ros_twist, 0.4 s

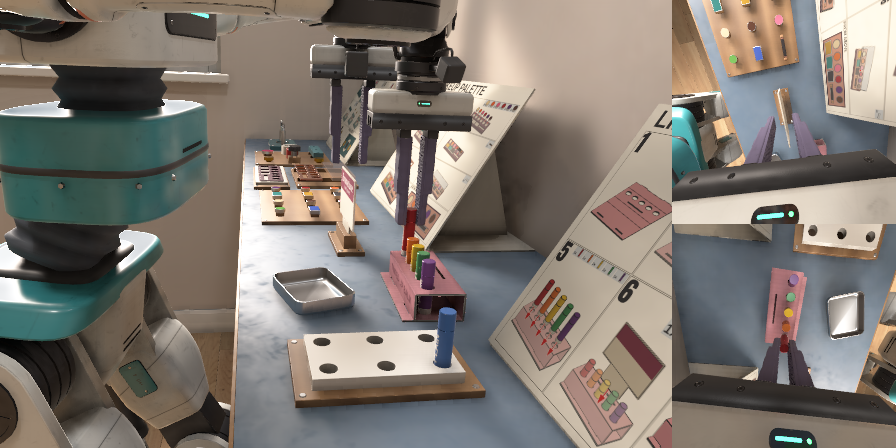R 426 36 95, 0 0 -100, -99 -13 0, 15. L 336 179 149, 0 0 -100, 99 14 0, 32. Base. Camera 347 -691 293, -3 96 -29, 100 4 4

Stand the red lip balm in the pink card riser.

right_twist: {linear: {x: -0.001, y: 0.001, z: -0.012}, angular: {x: 0.00, y: 0.00, z: 0.00}}
right_gripper: {position: 0.000}
left_twist: {linear: {x: 0.000, y: 0.000, z: 0.000}, angular: {x: 0.00, y: 0.00, z: 0.00}}
left_gripper: {position: 0.032}
cmd_vel: {linear: {x: 0.000, y: 0.000}, angular: {z: 0.000}}
